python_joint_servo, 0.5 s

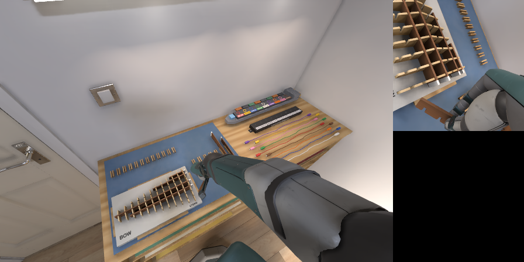R joints -74 17 124 15 -29, 190 432 929, 24 -23 -94, -13 95 -27, 0, tips 15 38 125, 17 53 126, 7 44 69. Torso joints 613. Base. Head 52 49. Camera -11 235 1562, 41 52 -75, 78 -62 0
arm.servo_j([-1.285, 0.299, 2.156, 0.269, -0.514])
arm.gripper.move(0.000)
arm.move_thumb(0.015, 0.038, 0.125)
arm.move_index(0.017, 0.053, 0.126)
arm.move_middle(0.007, 0.044, 0.069)
torso.move(0.613)
base.move(0.000, 0.000, 0.000)
head.move(0.900, 0.849)

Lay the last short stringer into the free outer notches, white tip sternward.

arm.servo_j([-1.382, 0.200, 2.414, -0.117, 0.011])
arm.move_thumb(0.016, 0.045, 0.123)
arm.move_index(0.017, 0.049, 0.125)
